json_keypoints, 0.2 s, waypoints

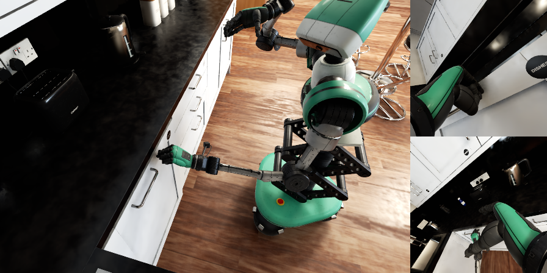R 435 54 1214, 11 94 -31, 99 -12 -2, 96, tips 15 -12 123, 21 106 124, 4 106 125, -13 107 122, -28 104 102. L 673 387 822, 90 18 -39, -38 -8 -92, 0, tips 21 -44 80, 18 -46 123, 6 -44 75, -10 -40 66, -22 -39 59. Camera 335 908 1610, 18 -64 -75, -96 -27 0
{"right": {"points": [422.1, -58.8, 1251.1, 377.5, 61.5, 1215.1, 492.6, 47.4, 1212.3], "thumb": [14.9, -12.0, 123.1], "index": [21.1, 105.6, 124.2], "middle": [3.9, 106.3, 125.3], "ring": [-12.6, 106.7, 121.6], "little": [-28.1, 104.4, 102.2]}, "left": {"points": [564.2, 364.7, 868.8, 668.9, 386.1, 813.2, 676.4, 387.7, 831.6], "thumb": [21.1, -43.8, 80.3], "index": [17.6, -45.7, 123.4], "middle": [6.0, -43.6, 74.7], "ring": [-9.8, -40.4, 66.3], "little": [-22.3, -39.1, 59.4]}}

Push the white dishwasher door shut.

{"right": {"points": [424.5, -59.2, 1250.6, 379.9, 61.2, 1214.7, 494.9, 47.0, 1211.6]}, "left": {"points": [568.2, 363.4, 866.2, 672.7, 384.6, 810.1, 680.3, 386.1, 828.5], "thumb": [21.1, -43.9, 80.1], "index": [16.6, -49.7, 125.4], "middle": [5.9, -43.6, 74.8], "ring": [-9.9, -40.1, 66.3], "little": [-22.3, -39.1, 59.3]}}
